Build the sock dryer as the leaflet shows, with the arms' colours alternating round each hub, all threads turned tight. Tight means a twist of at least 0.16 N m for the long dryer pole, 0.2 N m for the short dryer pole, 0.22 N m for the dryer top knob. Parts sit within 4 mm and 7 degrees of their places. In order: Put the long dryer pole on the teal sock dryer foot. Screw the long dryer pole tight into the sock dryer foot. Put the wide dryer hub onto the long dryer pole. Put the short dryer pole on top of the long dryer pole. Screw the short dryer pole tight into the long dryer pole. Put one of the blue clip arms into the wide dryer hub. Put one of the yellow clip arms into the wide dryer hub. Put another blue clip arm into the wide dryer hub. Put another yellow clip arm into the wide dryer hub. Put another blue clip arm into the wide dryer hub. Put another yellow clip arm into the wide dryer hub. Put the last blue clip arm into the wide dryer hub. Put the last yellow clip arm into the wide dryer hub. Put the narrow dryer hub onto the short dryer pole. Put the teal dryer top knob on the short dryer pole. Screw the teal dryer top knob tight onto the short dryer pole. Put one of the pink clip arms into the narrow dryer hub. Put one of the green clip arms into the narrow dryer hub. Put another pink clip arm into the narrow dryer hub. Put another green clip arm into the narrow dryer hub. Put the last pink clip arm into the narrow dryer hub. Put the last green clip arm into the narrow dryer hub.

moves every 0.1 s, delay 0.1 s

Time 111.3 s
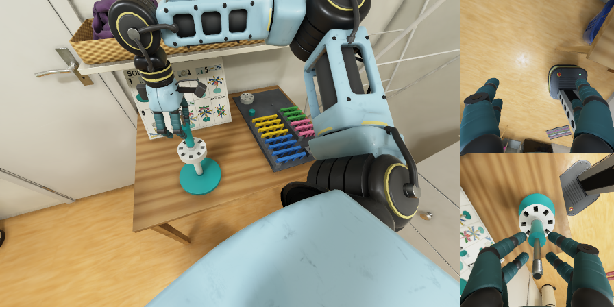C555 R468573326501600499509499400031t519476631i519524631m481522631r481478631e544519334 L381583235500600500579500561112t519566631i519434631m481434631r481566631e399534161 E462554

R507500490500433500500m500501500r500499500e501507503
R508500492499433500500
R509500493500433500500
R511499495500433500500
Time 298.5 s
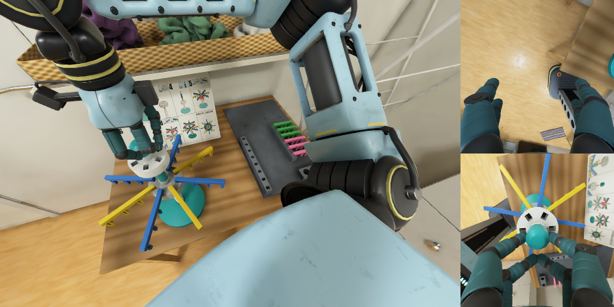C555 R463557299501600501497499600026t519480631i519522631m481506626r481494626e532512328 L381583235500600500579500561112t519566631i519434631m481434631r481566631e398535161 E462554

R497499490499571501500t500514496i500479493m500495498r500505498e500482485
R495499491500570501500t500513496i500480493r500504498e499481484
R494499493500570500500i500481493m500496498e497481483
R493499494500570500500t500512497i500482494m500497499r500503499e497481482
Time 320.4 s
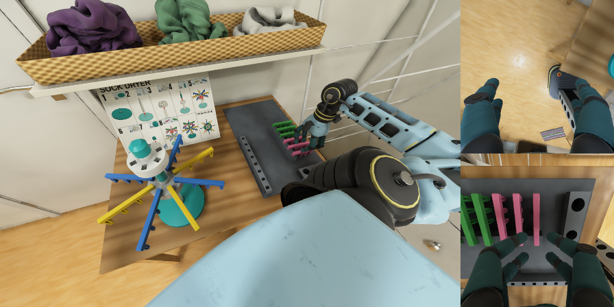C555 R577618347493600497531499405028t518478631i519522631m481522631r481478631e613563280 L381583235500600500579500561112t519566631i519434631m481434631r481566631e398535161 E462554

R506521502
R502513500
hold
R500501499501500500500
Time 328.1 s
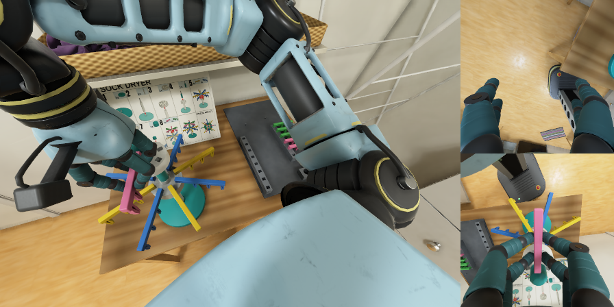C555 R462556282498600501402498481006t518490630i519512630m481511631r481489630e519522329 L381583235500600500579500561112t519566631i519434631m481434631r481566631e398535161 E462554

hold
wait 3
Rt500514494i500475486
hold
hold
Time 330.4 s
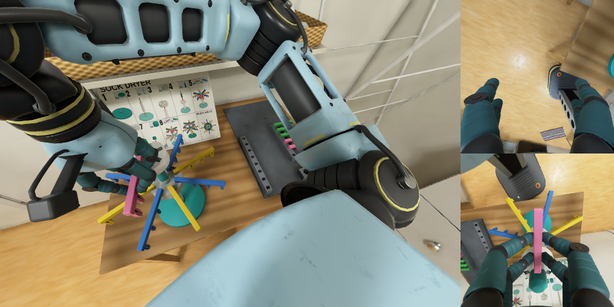C555 R462559282498600503401499483006t518490630i519512630m481511631r481489630e518523329 L381583235500600500579500561112t519566631i519434631m481434631r481566631e398535161 E462554

R502503500
R502504500
R502505500
R502506500
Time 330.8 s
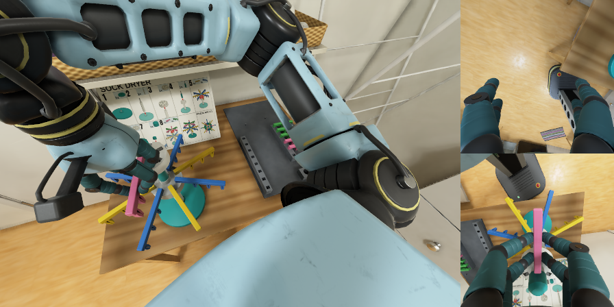C555 R462561282498600503401499483006t518490631i519512630m481511631r481489630e518523330 L381583235500600500579500561112t519566631i519434631m481434631r481566631e398535161 E462554

R502506500t500513494i500477487r500523487
R502506500
R502506500e501500501
R502505499
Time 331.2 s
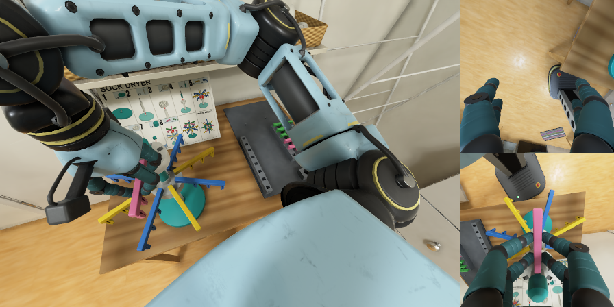C555 R462563282498600503401499483006t518490631i519512630m481511631r481489630e518525330 L381583235500600500579500561112t519566631i519434631m481434631r481566631e398535161 E462554

hold
R502501500
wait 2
Rt500507497i500487494m500486494r500513494
R502499500t500501500i500501500m500499500r500499500
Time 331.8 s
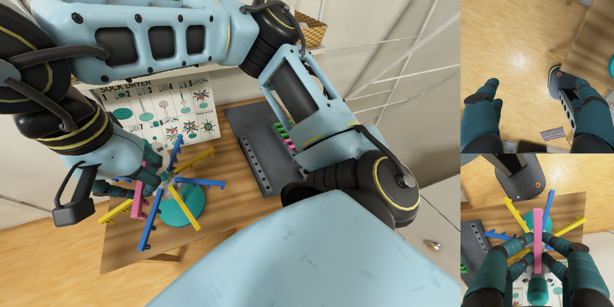C555 R462564282498600503401499483006t518489631i519512630m481512631r481489630e519525330 L381583235500600500579500561112t519566631i519434631m481434631r481566631e398535161 E462554

Rt500498500i500502500m500502500r500498500
Rt500496500i500504500m500504500r500496500
Rt500490500i500509500m500509499r500491500
R501497500t500490500i500509500m500509499r500491500
R501489500t500494500i500505500m500506500
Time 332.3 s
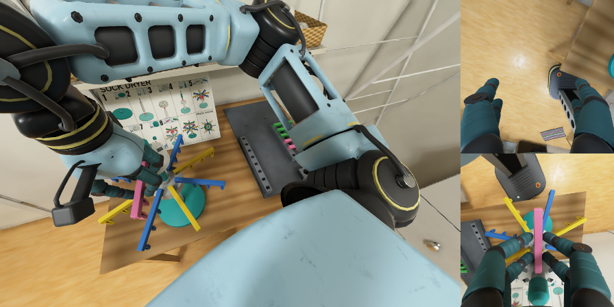C555 R462564282498600503401499483016t518484631i519517631m481517631r481485631e519525330 L381583235500600500579500561112t519566631i519434631m481434631r481566631e398535161 E462554

R502481500500501501500m500502500
R507478501500505501500
R514480503499511501500
R526485506498522501500
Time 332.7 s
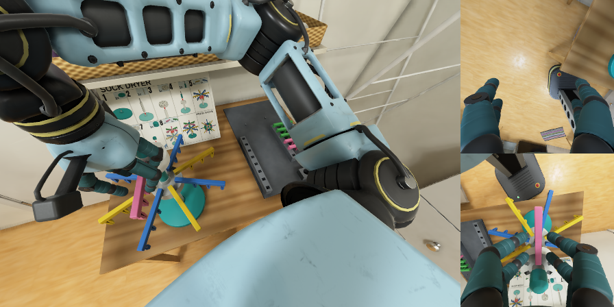C555 R462559282498600503401498485028t518478631i519522631m481522631r481478631e519522330 L381583235500600500579500561112t519566631i519434631m481434631r481566631e398535161 E462554

R536490511498533501500
R546497519498543502500e551495513
R551505526497551501500e563501514
R553515534497555501500e572509513
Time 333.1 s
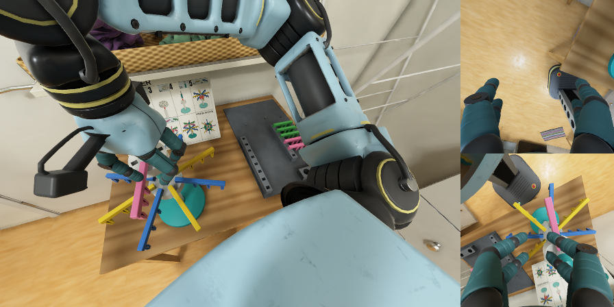C555 R473555286496600502402496520028t518478631i519522631m481522631r481478631e531520333 L381583235500600500579500561112t519566631i519434631m481434631r481566631e398535161 E462554

R551522540496557501500e575519509
R549528544497557500500e576526504
R548531545496557500500e574530495
R547532545497557499500
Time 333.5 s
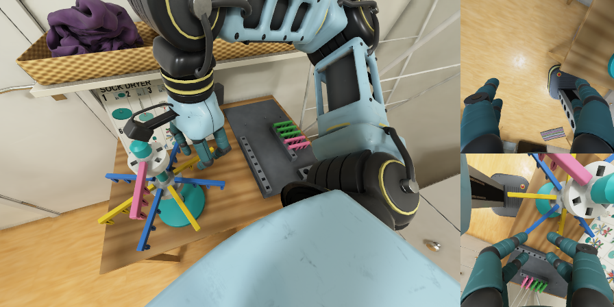C555 R492563301495600500444497583028t518478631i519522631m481522631r481478631e564529336 L381583235500600500579500561112t519566631i519434631m481434631r481566631e398535161 E462554

R548532545497557499500
R548532544497557499500
R548533543497557499500
R548533542497557499500
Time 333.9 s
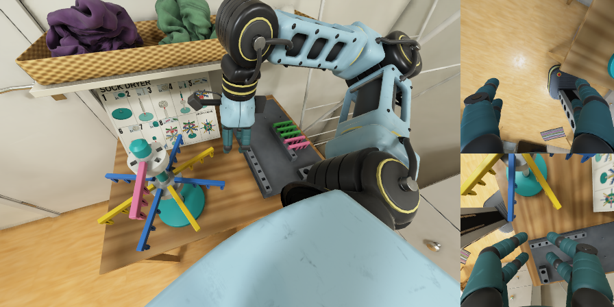C555 R509574317494600498510502599028t518478631i519522631m481522631r481478631e587541327 L381583235500600500579500561112t519566631i519434631m481434631r481566631e398536161 E462554

R548533543498558499500
R548533542498558499500
R548533542497558498500
R547533542497558498500e523515466
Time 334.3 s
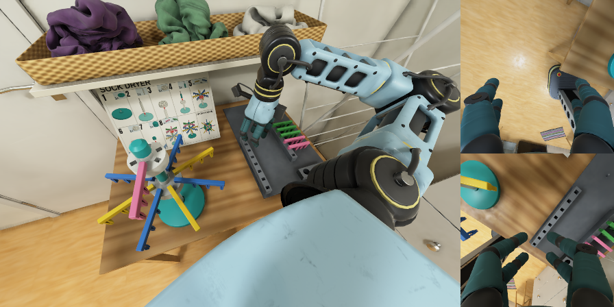C555 R523585330493600498566506575028t518478631i519522631m481522631r481478631e599548316 L381583235500600500579500561112t519566631i519434631m481434631r481566631e398536161 E462554

R548533542497558498500e519512470
R548533542498557498500e514510475
R548534542497557498500e510506481
R548534541497558498500
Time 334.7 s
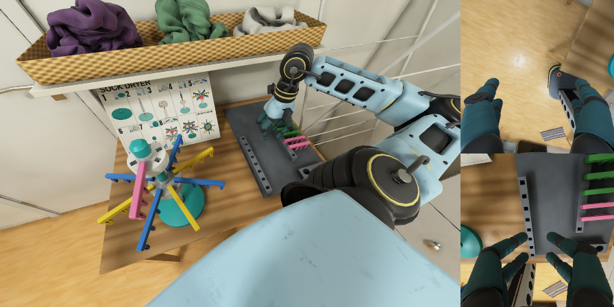C555 R540596345493600497599507513028t518478631i519522631m481522631r481478631e607553305 L381583235500600500579500561112t519566631i519434631m481434631r481566631e398536161 E462554

R548534541497558498500
R548534541497557497500
R547534540498556497500
R544533537498552498500e496502507
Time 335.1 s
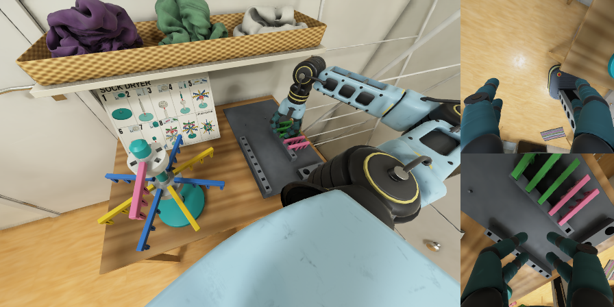C555 R556608360493600496584504446028t518478631i519522631m481522631r481478631e608553302 L381583235500600500579500561112t519566631i519434631m481434631r481566631e398536161 E462554

R539530532498546498500
R530526525499535498500
R521522517500524498500
R512521509500513499500
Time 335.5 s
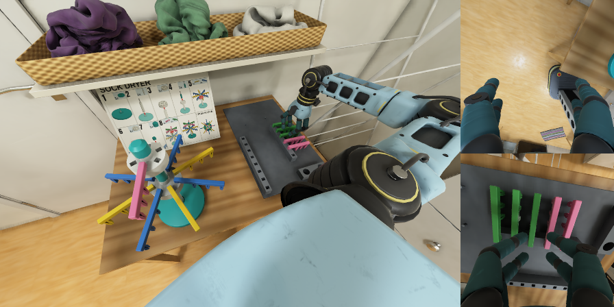C555 R570619371493600496541500409028t518478631i519522631m481522631r481478631e606553305 L381583235500600500579500561112t519566631i519434631m481434631r481566631e397536161 E462554

R506519503501506499500
R502513500
hold
hold
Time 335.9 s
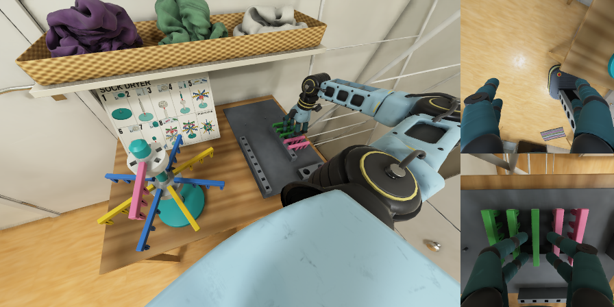C555 R573626374493600497530499405028t518478631i519522631m481522631r481478631e605553307 L381583235500600500579500561112t519566631i519434631m481434631r481566631e398536161 E462554

R500500499500500500500
hold
hold
hold
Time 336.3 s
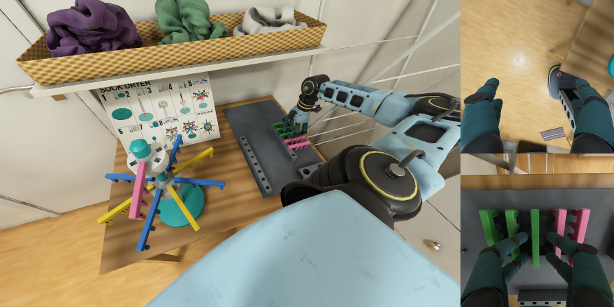C555 R573627374494600497530499405028t518478631i519522631m481522631r481478631e605553307 L381583235500600500579500561112t519566631i519434631m481434631r481566631e398536161 E462554

hold
hold
R499499499
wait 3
R498502500t500505500i500496500m500496500r500504500
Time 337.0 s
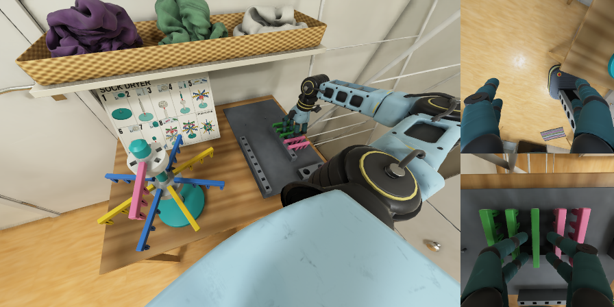C555 R573627374494600497530499405028t518478631i519522631m481522631r481478631e605553307 L381583235500600500579500561112t519566631i519434631m481434631r481566631e398536161 E462554

R497506500
R497508500m500496500r500504500
R499508500t500505500i500496500m500496500r500504500
Rm500496500r500504500
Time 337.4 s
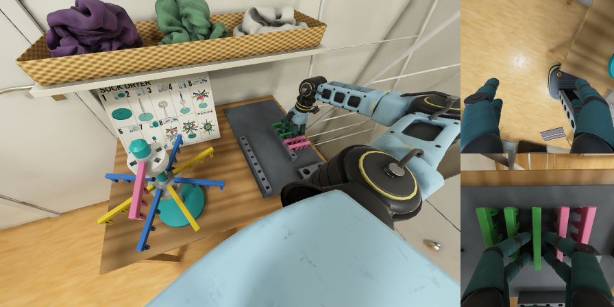C555 R572629374494600497530499405019t518483631i519518631m481518631r481482631e605553308 L381583235500600500579500561112t519566631i519434631m481434631r481566631e398536161 E462554

R501502499t500505500i500496500m500496500r500504500
Rt500505500i500496500m500496500r500503500
R500499499m500496500r500504500
R500492499t500499500i500496500m500501500
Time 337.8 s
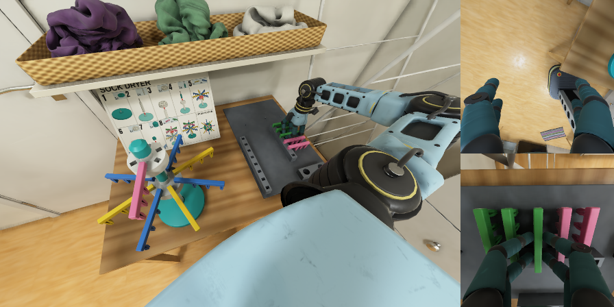C555 R572630374493600497530499405010t518488631i519514631m481514631r481486631e604553308 L381583235500600500579500561112t519566631i519434631m481434631r481566631e398536161 E462554

R500484499t500501500i500500501m500499500
R497478497500497500500t500511495i500485494m500484493r500514494
R492475494501493500500t500521489i500472484m500470484r500526485
R484472488501488500500t500523487i500467479m500467480r500530481
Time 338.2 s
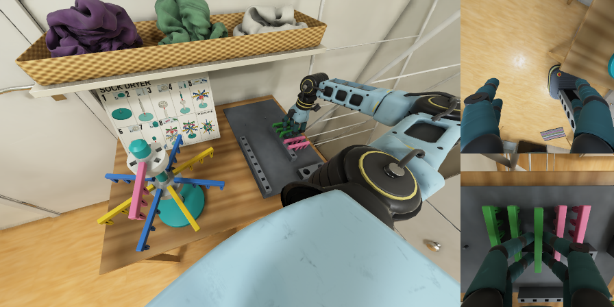C555 R571624374494600497532500405007t518490631i519513631m481512631r481489630e605553307 L381583235500600500579500561112t519566631i519434631m481434631r481566631e398536161 E462554

R478470484501483500500t500520489i500471482m500471482r500527483
R473469480501479501500t500518491i500472484m500472484r500526485e503503494
R470468479501477501500i500473484m500473484r500525485e502504496
R469468478501476501500i500473485m500474485r500524486
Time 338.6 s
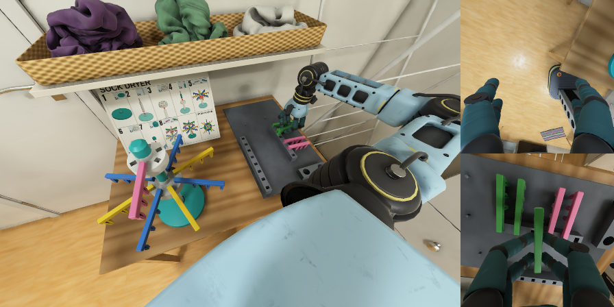C555 R563614368494600498551502414006t518491630i519512631m481511630r481490630e607553305 L381583235500600500579500561112t519566631i519434631m481434631r481566631e398536161 E462554

R469468478501475500500
R469468477501475500500t500517491i500474485
R469468477501475501500
R469468477501476501500t500517492r500524487
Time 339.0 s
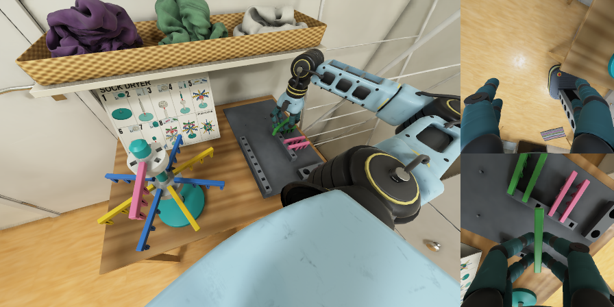C555 R552602361495600499574503433006t518491630i519512631m481512630r481490630e606553305 L381583235500600500579500561112t519566631i519434631m481434631r481566631e398536161 E462554

R469469478501476501500
R469469478501476500500
R469469478501475500500
R469469478501475501500m500475486r500523487
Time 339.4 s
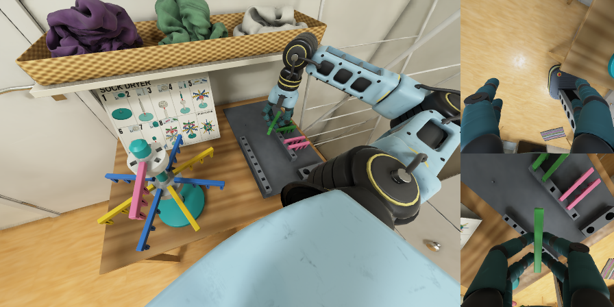C555 R540590352495600499592504461006t518491630i519512631m481511630r481489630e604551310 L381583235500600500579500561112t519566631i519434631m481434631r481566631e398536161 E462554

R469469478500475501500
R469469477500476501500
R469469477501476500500
R468470477501476500500
